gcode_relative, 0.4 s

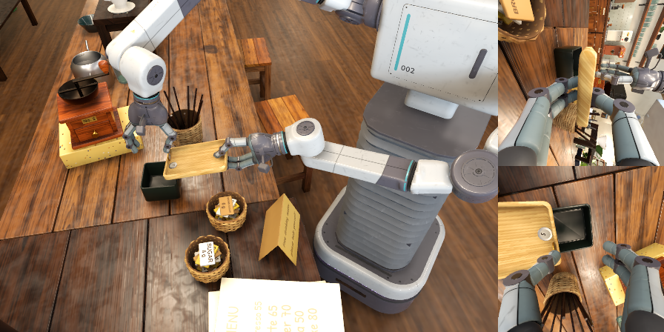R 623 -544 945, 10 -13 -99, 58 -80 16, 63, tips 0 -40 145, 12 40 147, -12 40 147. L 531 -384 919, 57 -78 -26, 16 -21 96, 0, tips 0 9 145, 12 -8 146, -12 -8 146. Camera 1017 95 1592, -54 -43 -72, -59 81 -4

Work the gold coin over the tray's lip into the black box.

T1 G91 G1 X-5.1 Y6.7 Z8.7 A0.0 B0.0 C0.0 S65.7
T1 M100 (thumb) 0.0 -1.2 0.0
T2 G91 G1 X0.0 Y0.0 Z0.0 A0.0 B0.0 C0.0 S0.0
